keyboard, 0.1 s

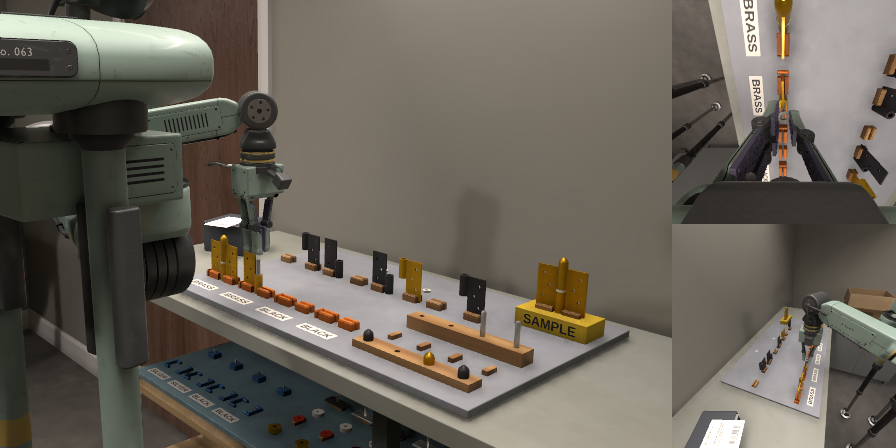R -140 314 1294, 0 100 0, 73 0 68, 12. Base. Camera 425, 0 21 98, 100 -2 0

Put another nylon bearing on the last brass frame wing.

> a1 f2 x12
